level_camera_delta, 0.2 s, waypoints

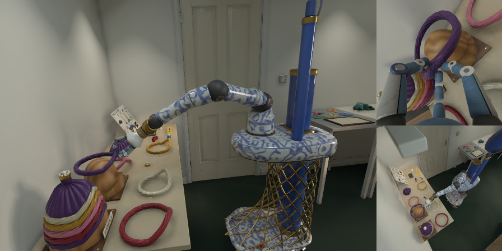R -376 407 897, -80 59 -7, 59 81 9, 24, tips 0 -32 148, 11 7 147, -13 7 146. Base. Camera 610, -2 30 95, 100 7 0

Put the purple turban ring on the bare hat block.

R500504501500500499485t500506499i501497500m499497500 B500500500
